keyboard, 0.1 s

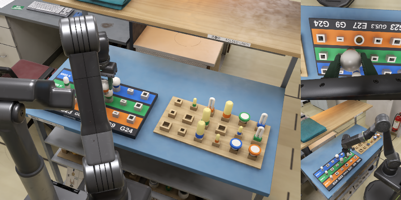R -188 944 1023, 1 100 0, -97 1 24, 43. Base. Camera 1997, 1 71 70, 100 -1 0

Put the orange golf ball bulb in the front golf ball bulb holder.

> a8 f1 w1 q5 x10
